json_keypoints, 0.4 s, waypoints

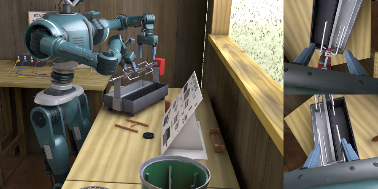R 275 205 226, 9 61 -79, 99 -14 1, 51. L 303 370 264, 0 0 -100, -99 17 0, 76. Base. Camera 1052 -1533 705, -36 88 -31, 92 38 2
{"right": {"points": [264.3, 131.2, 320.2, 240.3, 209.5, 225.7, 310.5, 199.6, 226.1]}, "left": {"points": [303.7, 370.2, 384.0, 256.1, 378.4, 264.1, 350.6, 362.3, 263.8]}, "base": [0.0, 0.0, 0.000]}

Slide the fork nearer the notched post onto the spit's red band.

{"right": {"points": [264.0, 127.0, 320.4, 244.9, 204.4, 225.7, 305.2, 195.8, 226.1]}, "left": {"points": [304.6, 370.3, 383.0, 256.1, 378.5, 263.5, 350.6, 362.5, 262.5]}, "base": [-0.1, 0.0, 0.000]}
